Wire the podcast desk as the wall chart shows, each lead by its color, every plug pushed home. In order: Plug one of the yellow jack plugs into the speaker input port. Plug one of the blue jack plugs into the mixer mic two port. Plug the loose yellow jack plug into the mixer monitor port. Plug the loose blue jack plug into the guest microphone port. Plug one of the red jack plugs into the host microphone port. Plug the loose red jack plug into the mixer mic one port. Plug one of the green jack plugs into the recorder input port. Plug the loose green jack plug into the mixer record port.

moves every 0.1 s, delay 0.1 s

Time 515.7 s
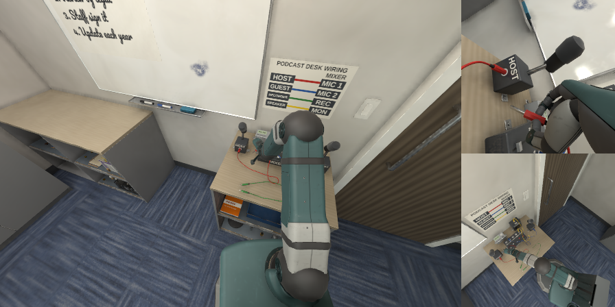C548 R546675418530587541462472588002t517534606i519557608m506545563e544563323

R514492516503492483500i500493496
R514492516503493483500
R514493516503493484500
R514492516503493483500
R514492516503493483500
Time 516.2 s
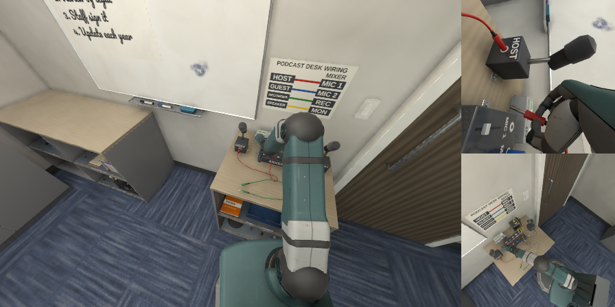C548 R554670427548571551442482580002t517534606i518557608m506545563e546565325

R514496515502493483500
R513501514502494484500
R510508510502496489500
R506515506501498494500
R502511502
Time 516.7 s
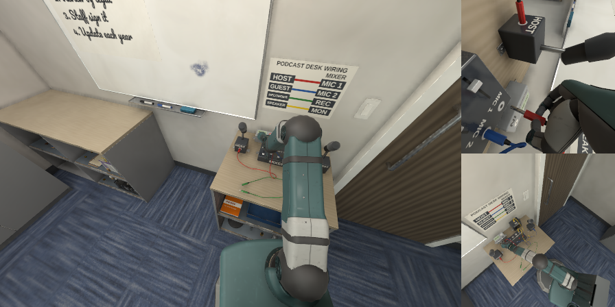C548 R561669435560554560431497572002t517534606i518557608m506545563e548570328

hold
hold
hold
hold
R500503504499499499500
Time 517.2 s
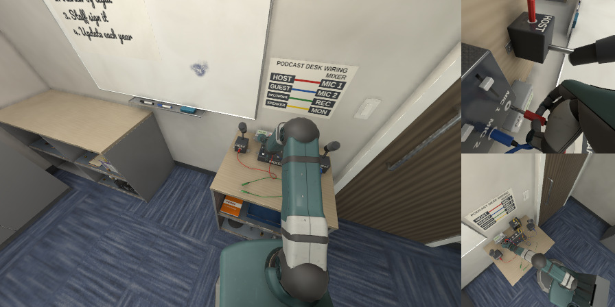C548 R562672435560552560430499571002t517534606i518557608m506545563e548572330

R500505508499499497500
R501506508
R501504506
R501503504
R500503504
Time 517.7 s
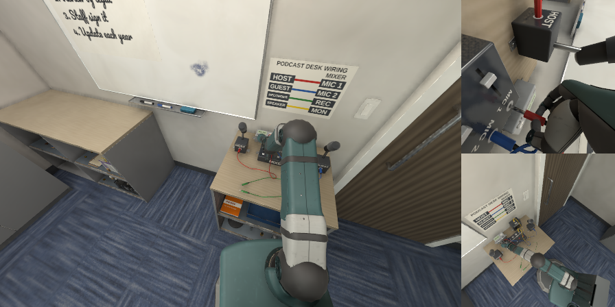C548 R562674439561551560429501571002t518534606i518557608m506545563e548575332

R500503503
R499504502
R499504501
R499504500
R500502500
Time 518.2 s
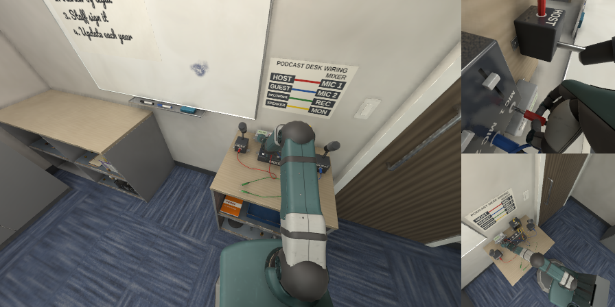C548 R562676440561551560429501571002t517534606i518557608m506545563e548577333

hold
hold
hold
R499503499502499498500t501510495i502490494
R498505497504498497500t502513494i503488493
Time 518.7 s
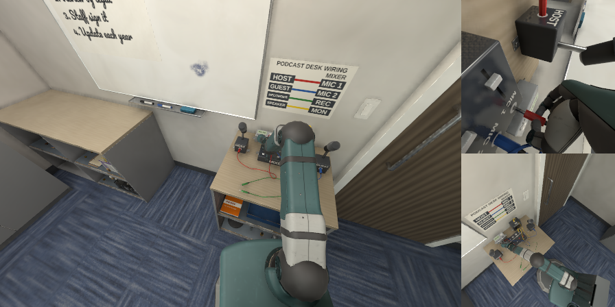C548 R562676440561551561429501571002t517534606i518557608m506545563e548578333

R498507497504498497500
R499510497502499497500t503515492i503485491
R500513498t503518490i500482488
R501515498t504520488i501480485
R501514499t505522486i505479484
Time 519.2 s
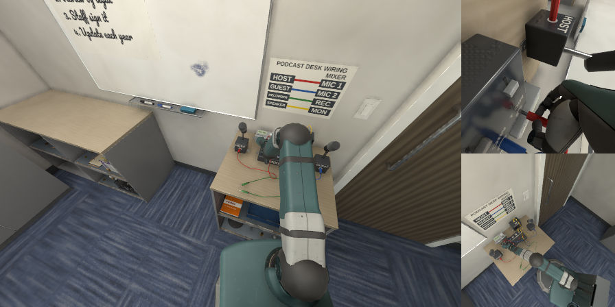C548 R562680439562545564428500569001t516535606i518557609m506545563e548580335

R501514499t505524484i505477482
R501517500499500500500t506525483i506476481
R501519499
R501518500
hold
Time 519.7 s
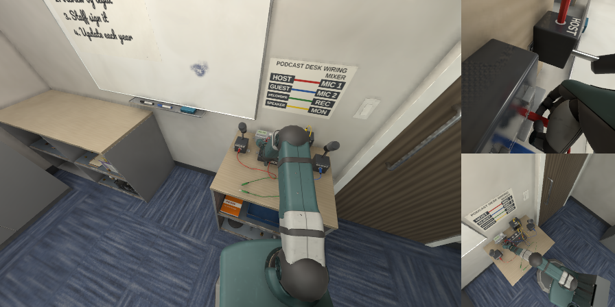C548 R562684439562545565428500569001t514535605i518557608m506545563e548584337

hold
R501506500
R501503500
R501500500
R501498500
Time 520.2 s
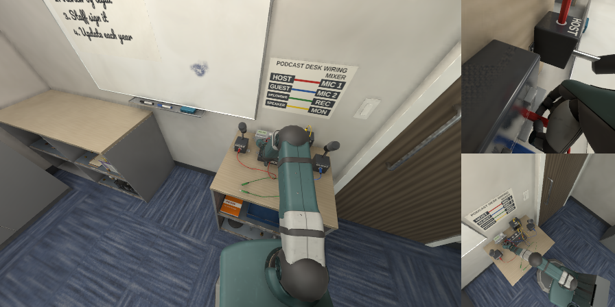C548 R561683439562545564428500569001t514535605i518557609m506545563e548584336

R501498500
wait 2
Rt503514493i503486492
Rt499500500i500499500
Rt500498500i500502500
Rt500495501i500504500
